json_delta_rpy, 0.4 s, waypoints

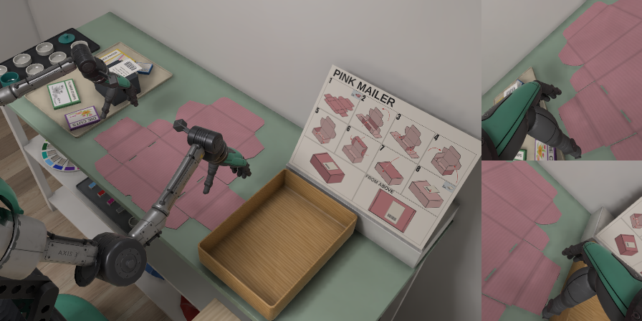R 580 -236 914, -21 -1 -98, 98 0 -21, 96, tips 15 -12 123, 21 106 124, 4 106 125, -13 107 122, -28 104 102. L 575 187 913, -22 0 -98, -98 -1 22, 96, tips 15 12 123, 21 -106 124, 4 -106 125, -13 -107 122, -28 -104 102. Base. Camera -13 -837 1947, 49 44 -75, 67 -74 0

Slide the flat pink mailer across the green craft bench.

{"right": {"position": {"x": 5.7, "y": 4.9, "z": -20.2}, "thumb": {"thumb_x": -0.1, "thumb_y": 0.1, "thumb_z": 0.0}, "index": {"index_x": 0.0, "index_y": -0.1, "index_z": 0.0}, "ring": {"ring_x": 0.0, "ring_y": -0.1, "ring_z": 0.0}}, "left": {"position": {"x": 7.7, "y": 0.5, "z": -20.1}, "rotation": {"roll": 0.4, "pitch": -1.2, "yaw": -0.3}, "thumb": {"thumb_x": -0.1, "thumb_y": 0.0, "thumb_z": 0.0}}, "base": {"forward": 0.0, "left": -0.7, "turn_left": 0.0}}
